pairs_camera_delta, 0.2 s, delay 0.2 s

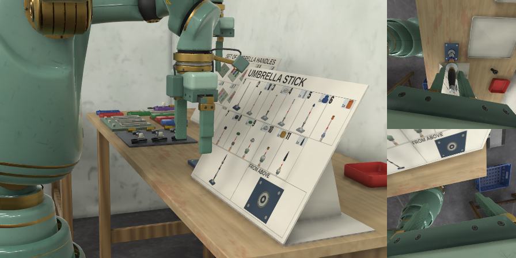R -2 18 894, -1 98 19, 36 19 -91, 110. L 41 -156 1261, -1 98 19, 99 -2 15, 30. Base. Camera 353, 1 -98 -19

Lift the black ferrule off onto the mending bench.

R: position x=+0 y=+0 z=+0 | L: position x=+0 y=-1 z=+0 rotation rx=-0.6 ry=+51.2 rz=+9.8
